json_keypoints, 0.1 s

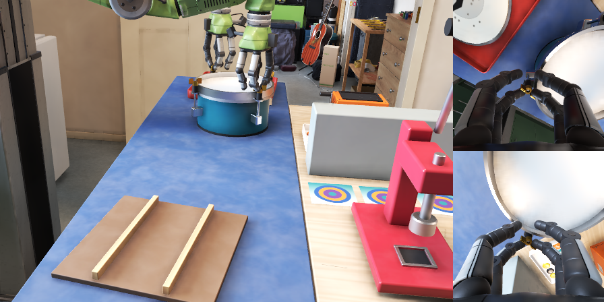R 613 -97 145, -1 0 -100, 49 87 0, 19, tips 18 -18 147, 18 18 147, -18 13 146, -18 -13 145. L 501 105 146, 0 1 -100, 57 -82 -1, 19, tips 18 18 147, 18 -18 146, -18 -13 145, -18 13 145. Base. Camera 625 -1258 459, -6 92 -40, 100 8 4
{"right": {"points": [613.7, -96.6, 265.2, 603.6, -114.0, 145.3, 622.7, -79.7, 145.1], "thumb": [18.4, -17.8, 146.8], "index": [18.4, 17.5, 146.6], "middle": [-18.4, 13.2, 145.5], "ring": [-18.4, -13.3, 144.9]}, "left": {"points": [501.0, 103.5, 266.0, 512.6, 88.5, 145.9, 490.1, 120.8, 146.1], "thumb": [18.4, 17.8, 146.7], "index": [18.4, -17.5, 146.3], "middle": [-18.4, -12.8, 145.2], "ring": [-18.4, 13.1, 145.1]}, "base": [0.0, 0.0, 0.000]}

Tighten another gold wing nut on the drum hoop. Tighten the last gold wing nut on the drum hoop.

{"right": {"points": [612.9, -99.2, 268.2, 605.4, -119.3, 148.3, 619.2, -79.9, 148.1], "thumb": [18.4, -18.9, 146.8], "index": [18.4, 19.2, 146.6], "middle": [-18.4, 11.3, 144.1], "ring": [-18.4, -8.2, 142.4]}, "left": {"points": [499.5, 105.8, 268.4, 514.0, 92.3, 148.2, 485.1, 121.7, 148.5], "thumb": [18.4, 18.9, 146.7], "index": [18.4, -18.1, 146.3], "middle": [-18.4, -8.3, 142.2], "ring": [-18.4, 10.2, 143.1]}}
